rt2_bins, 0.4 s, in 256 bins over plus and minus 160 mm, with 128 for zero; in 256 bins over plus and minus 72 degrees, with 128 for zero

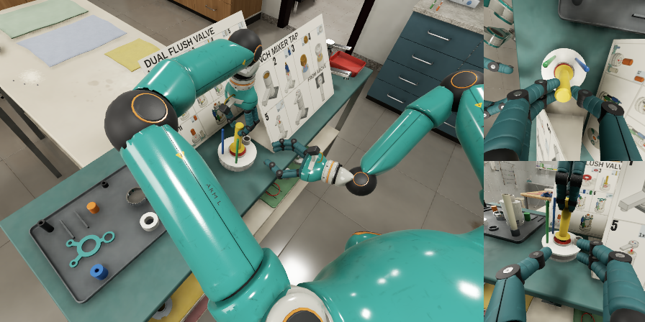R 472 64 89, 70 67 -24, 71 -68 18, 38, tips 0 -28 146, 12 27 147, -12 27 147. L 556 147 139, 0 0 -100, 79 62 0, 15, tips 0 17 145, 12 -15 146, -12 -16 147. Base. Camera 74 313 666, 56 -22 -80, -28 -96 6

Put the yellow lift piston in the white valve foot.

0 128 128 128 128 128 128 179 128 128 128 128 128 128 128 128 128 128 128 120 128 127 128 254 128 128 128 128 128 128 128 128 128 128 128 128
